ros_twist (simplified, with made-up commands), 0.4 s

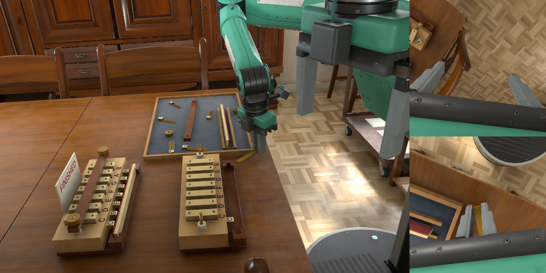R 412 -133 39, -10 -3 -99, -42 91 1, 13. L 484 400 387, 0 0 -100, -33 94 0, 110. Base. Camera 685 733 576, -12 -87 -48, -98 17 -6

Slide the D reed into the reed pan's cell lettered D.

right_twist: {linear: {x: 0.049, y: -0.042, z: 0.056}, angular: {x: 0.00, y: 0.00, z: -0.64}}
right_gripper: {position: 0.000}
left_twist: {linear: {x: 0.000, y: 0.000, z: 0.000}, angular: {x: 0.00, y: 0.00, z: 0.00}}
left_gripper: {position: 0.110}
cmd_vel: {linear: {x: 0.000, y: 0.000}, angular: {z: 0.000}}
